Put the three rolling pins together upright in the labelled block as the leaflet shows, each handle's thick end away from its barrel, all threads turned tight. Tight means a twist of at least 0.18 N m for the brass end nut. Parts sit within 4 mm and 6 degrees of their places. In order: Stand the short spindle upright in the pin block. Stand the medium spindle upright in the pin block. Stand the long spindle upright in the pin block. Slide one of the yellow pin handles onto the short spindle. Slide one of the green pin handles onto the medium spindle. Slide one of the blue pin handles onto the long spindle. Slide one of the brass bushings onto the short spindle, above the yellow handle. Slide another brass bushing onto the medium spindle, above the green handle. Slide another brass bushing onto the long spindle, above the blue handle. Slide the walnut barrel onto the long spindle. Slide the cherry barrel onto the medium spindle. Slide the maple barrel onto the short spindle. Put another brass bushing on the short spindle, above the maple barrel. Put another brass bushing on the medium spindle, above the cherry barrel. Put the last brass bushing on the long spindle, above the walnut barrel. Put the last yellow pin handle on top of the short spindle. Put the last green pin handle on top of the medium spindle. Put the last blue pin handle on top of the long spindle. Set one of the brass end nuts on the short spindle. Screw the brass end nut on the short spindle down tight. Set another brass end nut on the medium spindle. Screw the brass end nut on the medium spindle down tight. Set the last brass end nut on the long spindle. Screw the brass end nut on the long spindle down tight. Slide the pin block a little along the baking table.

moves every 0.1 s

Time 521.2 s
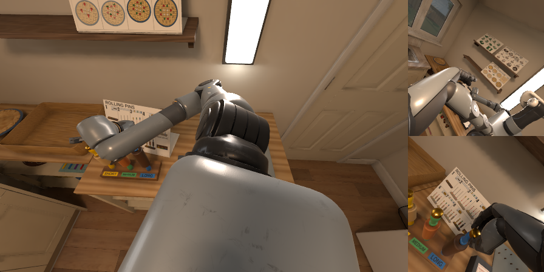C554 R423628337499600500494500600019t517529623i525565624m506564624r486543556e506582352 L449501172555525580582500443096t517513622i529394623m506393625r482393621e441579124 E429554

Rt503516495i499492497
hold
hold
Rt502517495i499491498
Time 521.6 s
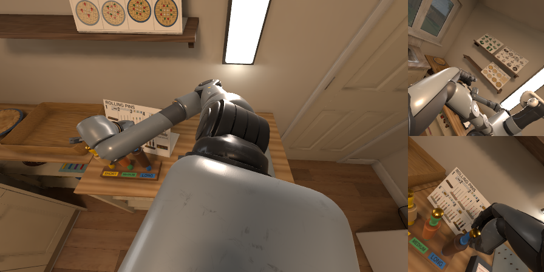C554 R423628337500600500494500600019t517529623i525565624m506564624r486543556e507582352 L449501172555525580582500443096t517513622i529394623m506393625r482393621e441579124 E429554

Rt502518494i499491497m500491496
Rt501511497i500494498m500494498
R500499500500499500500t501502500i500499500m500499500
R500499500500498500500t500499500i500501500m500501500
R501499500500497500500t500499500i500502500m500502500
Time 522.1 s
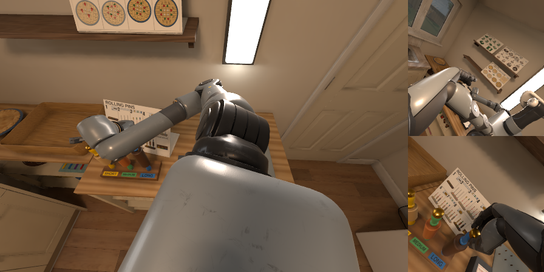C554 R423628337500600500492500600022t517527623i525566624m506566624r486543556e507582352 L449501172555525580582500443096t517513622i529394623m506393625r482393621e441579124 E429554

R501500500500497500500t500498500i500502500m500502500
R500500500500497500500t500498500i500502500m500502500
R500500500500489500500t500496500i500503500m500503500
R500500500500470500500t500497500i500502500e525472511
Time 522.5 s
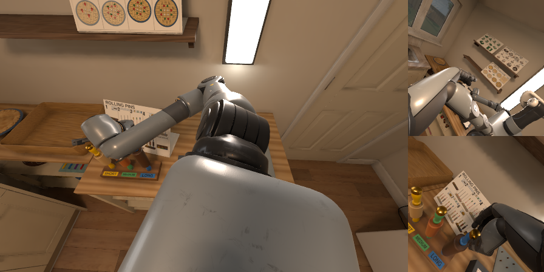C554 R423628337500600500477500597028t517524623i526569624m506569624r486543556e509580353 L449501172555524580582500443096t517513622i529394623m506393625r482393621e441579124 E429554

R501500501500455500500m500503500r500499502
R502500500500449500500r500498504
R502500500499448501500t500499500i500501500r500498506
R501500500499447501500r500499505e526440503
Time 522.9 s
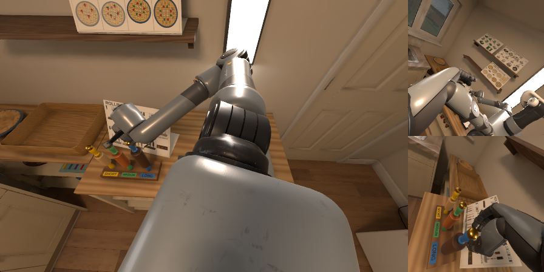C554 R423628337501600500416500554031t517523623i526570624m506571624r487541561e524561357 L449501172555525580582500443096t517513622i529394623m506393625r482393621e440579124 E429554

R500499499499451501500i500501500r500499505
R500499500499457501500i500501500r500499504
R500500501499463500500
R500499502499467500500
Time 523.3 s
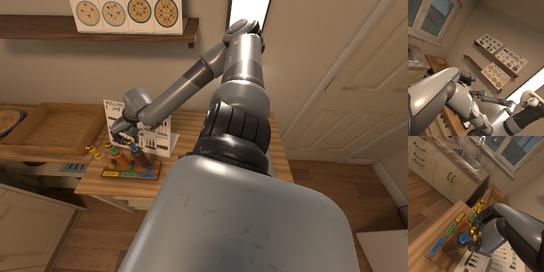C554 R423628338501600500400501494032t517523623i526571624m506571624r487540566e528544357 L449501172555524580582500443096t517513622i529394623m506393625r482393621e441579124 E429554

R500499502499470501500r500500501
R500500502500472501500
R499500501500472500500
R499500500500470500500
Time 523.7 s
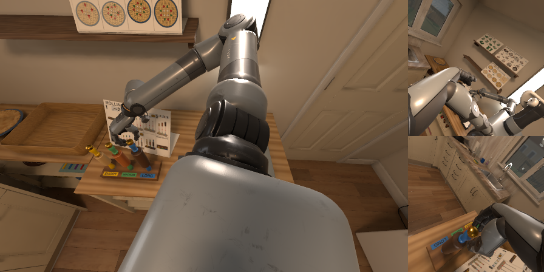C554 R423628338500600500412500453032t517523623i526571624m506571624r487540567e524542357 L449501172555525580582500443096t517513622i529394623m506393625r482393621e441579124 E429554

R500500499500466500500
R500499499499463500500
R500499499499457500500e476526504
R500500500500452500500
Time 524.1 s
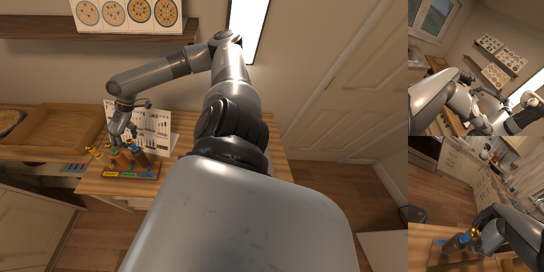C554 R423628338499600500454499411032t517523623i526571624m506571624r487540567e516550359 L449501172555525580582500443096t517513622i529394623m506393625r482393621e441579124 E429554

R499500500500449499500
R499500500500448499500
R500500500501448500500e457520493
R500501499501449500500e459508492
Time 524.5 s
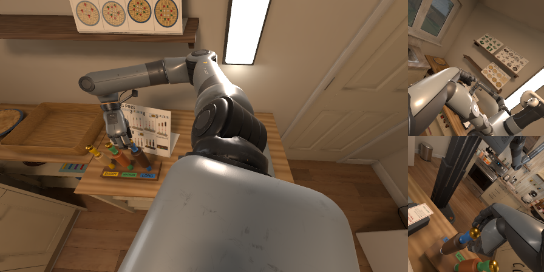C554 R423628337498600499530499405032t517523623i526571624m506571624r487540567e500562357 L449501172555525580582500443096t517513622i529394623m506393625r482393621e441579124 E429554

R500500500501465499500
hold
R502500501501498499500
R502501501
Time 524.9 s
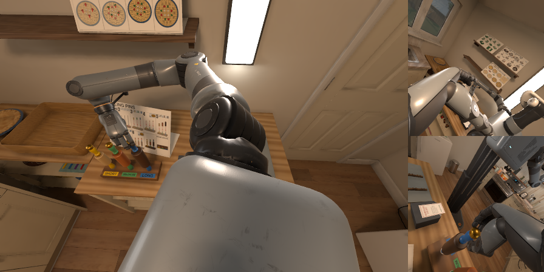C554 R423628338500600499550499413032t517523623i526571624m506571624r487540567e493562356 L449501172555525580582500443096t517513622i529394623m506393625r482393621e441579124 E429554

hold
hold
hold
R500501500
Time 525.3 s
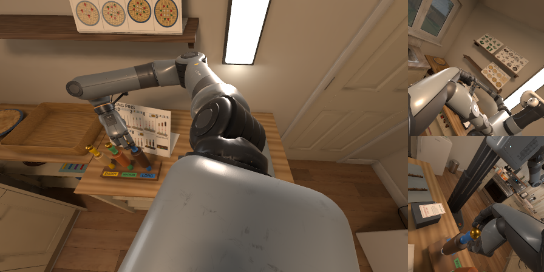C554 R423628338500600499550499413032t517523623i526571624m506571625r487540567e493562356 L449501172555525580582500443096t517513622i529394623m506393625r482393621e441579124 E429554

hold
hold
R501500501
hold
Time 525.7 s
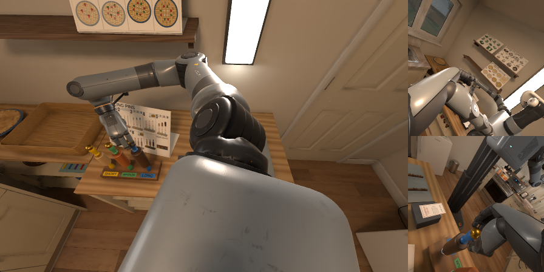C554 R423628338500600499550499413032t517523623i526571624m506571625r487540567e492563356 L449501172555525580582500443096t517513622i529394623m506393625r482393621e441579124 E429554

Rt500504500i500497500m500496500
R500500498501501500500i499491500m500495500
R500500497501502500500t500504500i500496500m500495500
R501500499500504500500t500503500i500496500m500495500
